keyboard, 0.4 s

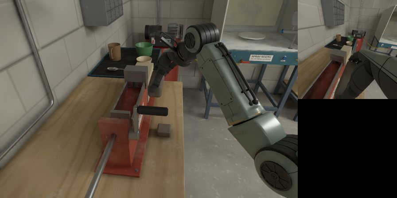R 20 329 636, -50 86 7, 14 0 99, 115, tips 20 -21 143, 27 133 145, 5 133 147, -16 132 143. Camera 565, 0 55 83, 100 1 0

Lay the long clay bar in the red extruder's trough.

> a83 f4 w7
